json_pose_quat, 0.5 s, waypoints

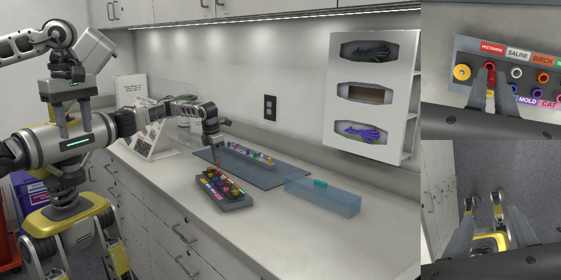R 369 -135 406, 0 0 -100, 0 -100 0, 47. L 283 482 113, 7 13 -99, 88 -48 0, 11. Base. Camera 1080 -510 610, -61 73 -31, 77 63 -4
{"right": {"position": [0.369, -0.135, 0.406], "rotation": [0.000, 1.000, 0.000, 0.000], "gripper": 0.047}, "left": {"position": [0.283, 0.482, 0.113], "rotation": [0.039, -0.858, -0.508, -0.065], "gripper": 0.011}, "base": [0.000, 0.000, 0.000]}

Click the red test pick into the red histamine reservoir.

{"right": {"position": [0.370, -0.136, 0.406], "rotation": [-0.001, 1.000, 0.000, 0.001]}, "left": {"position": [0.283, 0.483, 0.080], "rotation": [0.040, -0.861, -0.502, -0.066], "gripper": 0.000}}
